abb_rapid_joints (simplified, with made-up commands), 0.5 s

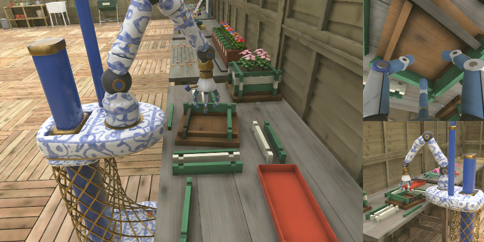R joints -20 22 1 123 -2 35 -61, 408 133 129, 0 -1 -100, 11 99 -1, 63, tips 0 -29 147, 39 22 146, -38 22 147. Torso joints 588. Base. Camera 321 -915 661, -2 87 -49, 100 0 -5
MoveAbsJ [-20.2,22.2,1.1,123.3,-1.5,34.9,-61.3], v10, fine, tool0;
g_MoveTo 62.8;
Set_thumb [0.0,-28.6,146.8];
Set_index [39.3,22.5,146.4];
Set_middle [-38.3,22.3,146.6];
Set_torso [588.1];
Set_base [0.0,0.0,0.0];

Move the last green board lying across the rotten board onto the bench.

MoveAbsJ [-31.1,29.3,2.6,110.7,-1.7,40.2,-46.9], v300, fine, tool0;
g_MoveTo 63.0;
Set_thumb [0.0,-29.0,146.8];
Set_index [38.7,22.7,146.5];
Set_middle [-38.6,22.4,146.6];
